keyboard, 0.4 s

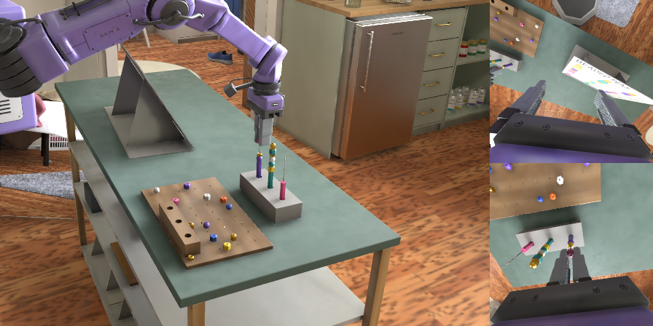R 64 573 1278, -1 100 -1, -45 0 89, 12. L -221 318 1484, 0 100 1, -63 0 77, 94. Base. Camera 721, 2 45 89, 100 -4 0

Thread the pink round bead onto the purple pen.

R> d1 f16 x3
